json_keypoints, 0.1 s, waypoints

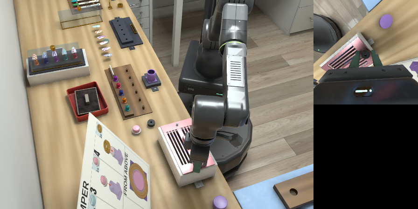R 683 20 83, 0 0 -100, 100 2 0, 34. Camera 1238 26 932, -65 -15 -74, -24 97 1
{"arm": {"points": [682.6, 19.9, 203.5, 655.9, 19.1, 83.4, 710.3, 20.2, 83.6]}}

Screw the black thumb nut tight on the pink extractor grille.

{"arm": {"points": [682.8, 19.8, 203.6, 658.9, 7.0, 83.5, 707.3, 32.8, 83.7]}}
